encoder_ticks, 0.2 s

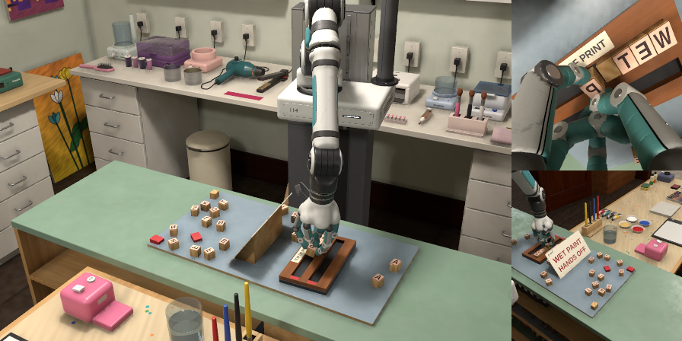R joints -18 47 94 -7 42 -63, 597 150 57, -3 -9 -100, 8 99 -10, 18, tips 0 -25 147, -14 4 119, 7 11 148, -7 11 148, 20 7 92. Torso joints 723. Base. Camera 1795 496 927, -82 -34 -46, -37 93 -4
1848,2588,3116,1971,2527,1337,18,0,-25,147,-14,4,119,7,11,148,-7,11,148,20,7,92,723,0,0,2048

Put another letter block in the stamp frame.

1860,2585,3125,2014,2507,1291,3,0,-17,144,-17,5,115,4,7,145,-4,6,145,20,7,93,723,0,0,2048
